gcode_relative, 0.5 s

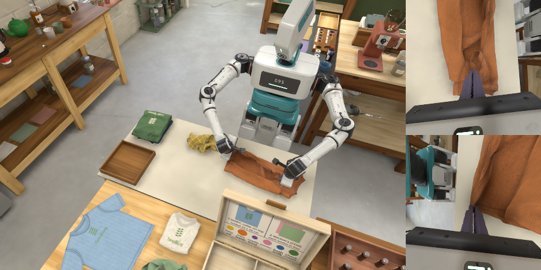R 414 -120 834, -61 10 -78, 78 -3 -62, 4. L 520 169 860, -33 -10 -94, -95 3 32, 2. Base. Camera 1304 68 2018, -59 -26 -76, -40 91 0

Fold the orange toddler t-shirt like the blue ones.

T1 G91 G1 X2.3 Y-0.5 Z-2.1 A0.2 B1.6 C0.0 S5.5
T2 G91 G1 X5.9 Y-0.4 Z-8.4 A-0.1 B0.4 C0.0 S4.5
